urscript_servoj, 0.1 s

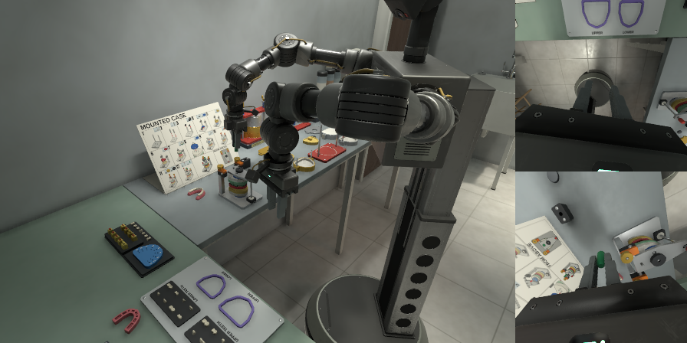R joints 102 10 -121 69 -67 21 113, 628 -160 174, 0 0 -100, -61 79 0, 14. L joints 123 54 -123 123 -75 13 12, 432 374 251, 0 0 -100, 60 -80 0, 32. Torso joints 832. Base. Camera 407 1061 755, 9 -86 -50, -99 -11 0
servoj([1.7759, 0.1798, -2.1058, 1.2063, -1.1632, 0.3590, 1.9656]) # right
rq_move(223) # right
servoj([2.1509, 0.9461, -2.1531, 2.1498, -1.3117, 0.2204, 0.2133]) # left
rq_move(180) # left
set_torso([0.832])
set_base([0.000, 0.000, 0.0000])

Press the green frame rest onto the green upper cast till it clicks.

servoj([1.8056, 0.0419, -2.0974, 1.1259, -1.1930, 0.4313, 1.8732]) # right
rq_move(254) # right
servoj([2.1498, 0.9459, -2.1535, 2.1473, -1.3108, 0.2202, 0.2110]) # left
set_base([0.000, 0.000, -0.0002])
